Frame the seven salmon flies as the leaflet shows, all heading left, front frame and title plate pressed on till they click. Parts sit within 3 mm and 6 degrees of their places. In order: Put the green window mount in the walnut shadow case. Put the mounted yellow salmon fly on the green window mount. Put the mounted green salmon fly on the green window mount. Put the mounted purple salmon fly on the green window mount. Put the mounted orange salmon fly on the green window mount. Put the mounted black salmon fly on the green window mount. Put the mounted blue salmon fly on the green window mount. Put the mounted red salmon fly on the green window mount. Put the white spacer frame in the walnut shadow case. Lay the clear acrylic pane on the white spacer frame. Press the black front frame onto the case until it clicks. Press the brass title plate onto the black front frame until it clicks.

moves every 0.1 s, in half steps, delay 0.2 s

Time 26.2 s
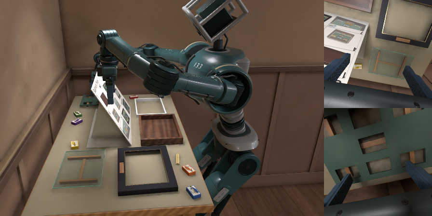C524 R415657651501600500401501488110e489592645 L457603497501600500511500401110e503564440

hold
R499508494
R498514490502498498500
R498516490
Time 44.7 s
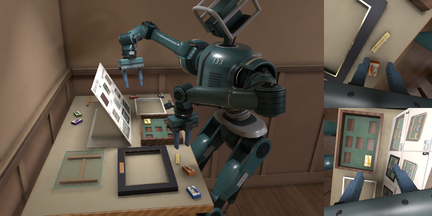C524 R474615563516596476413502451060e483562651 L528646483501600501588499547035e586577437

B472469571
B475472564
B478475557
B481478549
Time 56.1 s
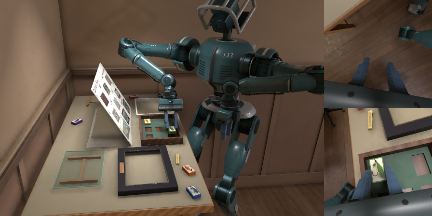C524 R517653532507581442401499487029e460578609 L570646502501600501562499578035e641577483

R499514504
R498522502
R498526500
R500520500
R500514500
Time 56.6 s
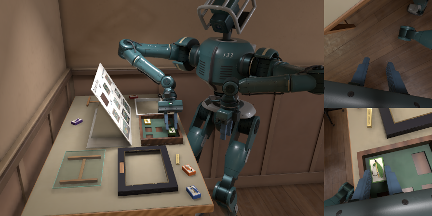C524 R517655533507581442401499487029e460580609 L570646502501600501562499578035e641577483

R500508500
R500508500
R500508500
R500510500e501502496
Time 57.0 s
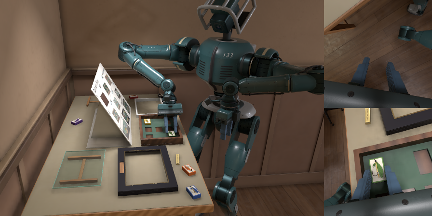C524 R517659533507581442401499487029e460583608 L570646502501600501562499578035e641577483

hold
hold
hold
R500502500500500500510
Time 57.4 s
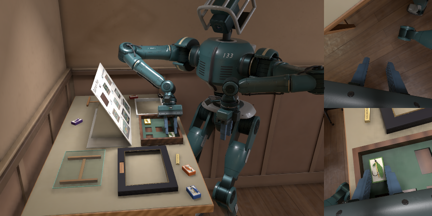C524 R517660533507581442401499487029e460583608 L570646502501600501562499578035e641578483

R500502500500500500507
hold
hold
R500486500
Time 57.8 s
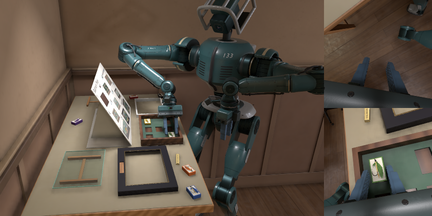C524 R517660533507581442401499487036e460584608 L570646502501600501562499578035e641578483

R500462500
R486442500504508497500e501450516
R462430500508518497500e503436528
R441426501509526494500e503436542
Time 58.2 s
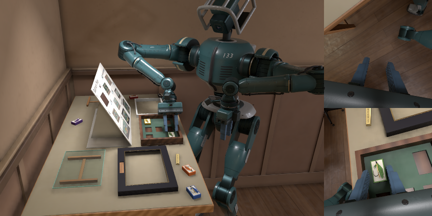C524 R517655533507581442401500488036e460581608 L570646502501600501562498578035e641578483

R430424503511530492500
R425422502513526492500
R426424504511520492500
R424424506509512491500
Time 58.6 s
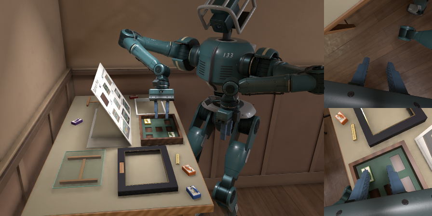C524 R503639533499585448400504508036e460568617 L570646502501600501562498578035e641577483

R425426510507502491500
R425426512505494493500
R425426512503486495500
R425428514499480496500
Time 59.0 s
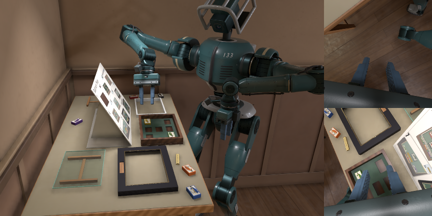C524 R487623535502589454401510514036e460564630 L570646502501600501562498578035e641577483

R424430518497476496500e501506532
R422430521496478499500e502502526
R422432521492482499500e503500520
R416436522490488500500
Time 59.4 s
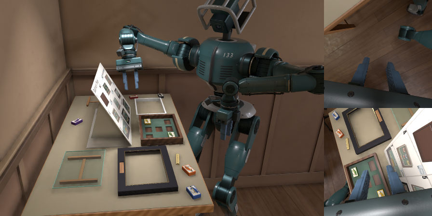C524 R471607538512588454401513499036e460566638 L570646502501600501562499578035e641577483

R415440524488494502500
R411446525488500502500
R405454526486504502500
R401466526486506502500
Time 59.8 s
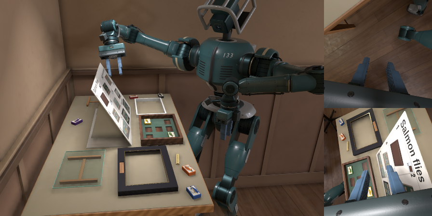C524 R453593543516584449401513491036e461566642 L570646502501600501562499578035e641577483

R397480529486506502500
R399498529486504502500
R402518530488502502500
R406534533488500500500e495518493
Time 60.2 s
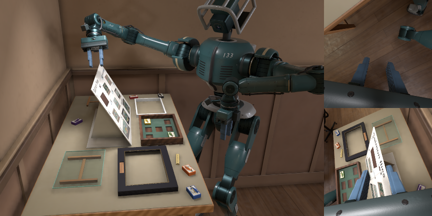C524 R431586548514579440401512493036e461568643 L570646502501600501562499578035e641577483

R415548540486498500500e496522501
R430562546486498500500
R443572550486498500500
R456578552484496501500
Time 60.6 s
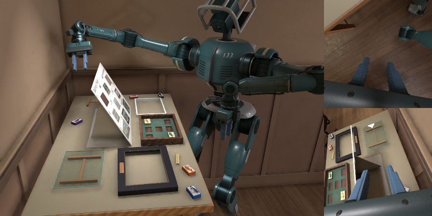C524 R412595556515572432401511490036e459572642 L570646502501600501562499578035e641577483

R468582552484496499500
R476588553484498499500
R481590548486502500500
R486596541486504502500
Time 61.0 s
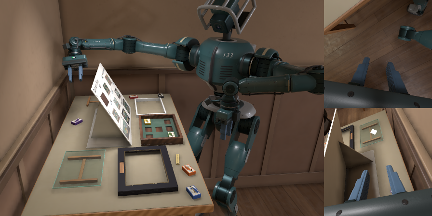C524 R404612567518563424402511486036e459581646 L570646502501600501562499578035e641577483

R493598530488506504500
R494600513493510505500
R495598495495516507500
R494590479499520508500
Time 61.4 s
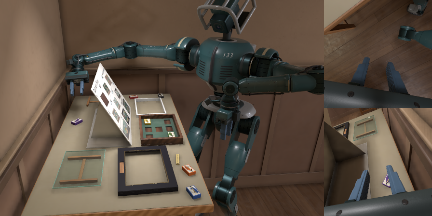C524 R401633574515555418401509488036e460590652 L570646502501600501562499578035e641577483

R495580468503520508500e499510494
R497564466505518507500e496508488
R497548472503514506500
R499532484503508504500
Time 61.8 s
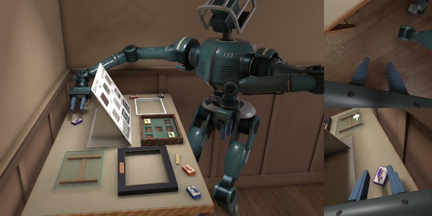C524 R401652569500555417400503502036e461595653 L570646502501600501562499578035e641577483

hold
R500502498
R500500500
hold
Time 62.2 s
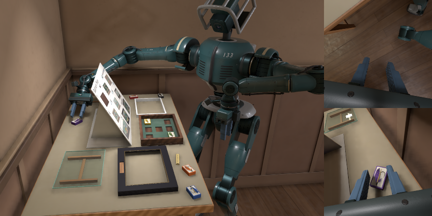C524 R400657566495556418400501507036e460597652 L570646502501600501562498578035e641577483

R500500500500500500524
hold
hold
hold
hold
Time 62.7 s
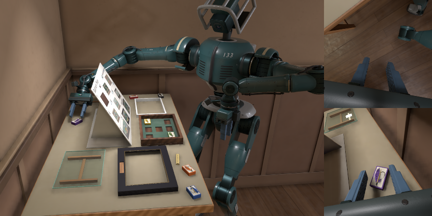C524 R400657566495556418400501507050e460597652 L570646502501600501562499578035e641577483

hold
R502502500
R502506498
R501512496498502500500
R499518496
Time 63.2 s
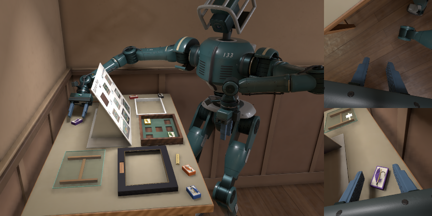C524 R401658566495556418400501507060e460597651 L570646502501600501562499578035e641577483

R500522500500500500500
R500522500
R502516500
hold
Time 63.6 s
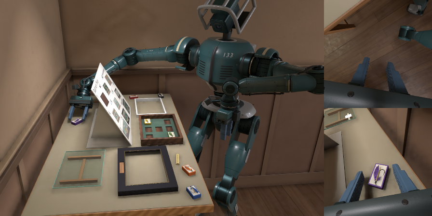C524 R401662566494556417400501507060e460598650 L570646502501600501562499578035e641577483

hold
hold
R498500500500500500460
R500500500500500500460
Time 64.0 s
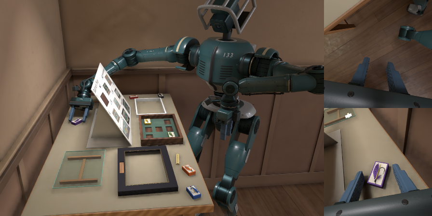C524 R401663565494556417400501507060e460599650 L570646502501600501562499578035e641577483

R500500500500500500460
R500500500500500500460
R500500500500500500490
R500500500500500500490
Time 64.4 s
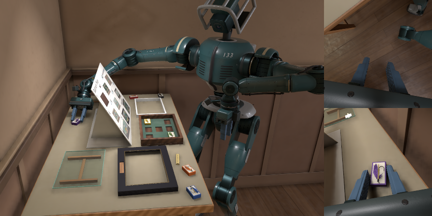C524 R401663566494556417400501507032e460600650 L570646502501600501562499578035e641577483

R500500500500500500490
R500500500500500500490
R500496500
R500490500
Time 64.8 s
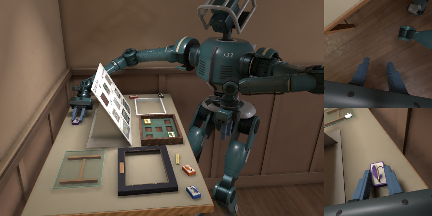C524 R401663565494556417400501507029e460599650 L570646502501600501562499578035e641577483

R500482500
R500476500
R500478500
hold
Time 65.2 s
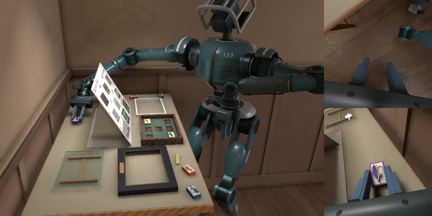C524 R401660565494556417400501507029e460598651 L570646502501600501562498578035e641577483

hold
hold
R501478506498496500500
R501456516496490501500
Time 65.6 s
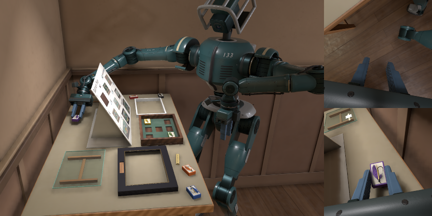C524 R401658566494556417400501507029e460597652 L570646502501600501562498578035e641577483

R498438525494486501500
R499430529494482501500
R500416526494480501500
R505406519496480501500
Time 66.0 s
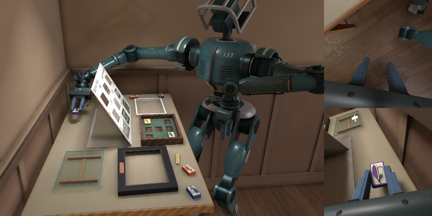C524 R400648569501553415400500500029e461595654 L570646502501600501562499578035e641577483

R508400509498482502500
R510398496503484506500
R513400482505486507500e496464490 Le500502500
R518402471507490507500
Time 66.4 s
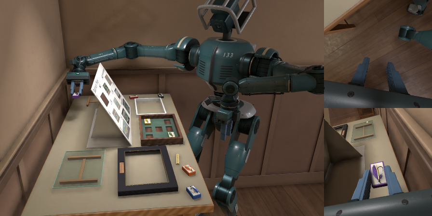C524 R401627573511552415401498486029e461591655 L570646502501600501562499578035e641577483

R522404462507492507500
R528408459507494507500
R535412456505494507500
R545418454503494506500
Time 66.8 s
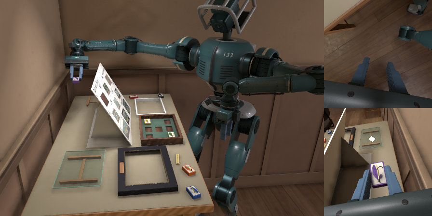C524 R405606567514557419403493478029e460584653 L570646502501600501562498578035e641578483

R559426452501492504500
R572436454501490504500
R582454456500490502500
R590472455502490502500e503488504
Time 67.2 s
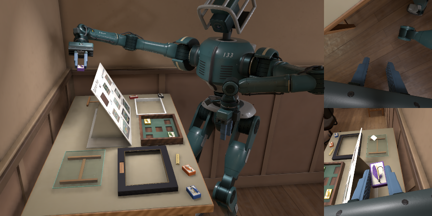C524 R416589557515560422404490473029e460578650 L570646502501600501562498578035e641578483

R594494456506490501500e502488502
R597514458511490502500e502490500
R593532463513492504500
R590544465513494506500
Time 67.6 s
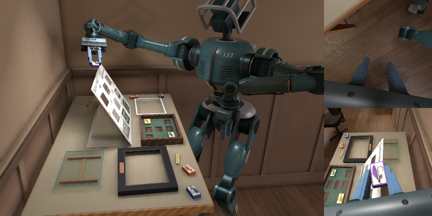C524 R436585548520563425407489466029e461576651 L570646502501600501562498578035e641578483

R586556468513494506500
R580564469513494506500
R574570472513496504500
R571574474509498503500
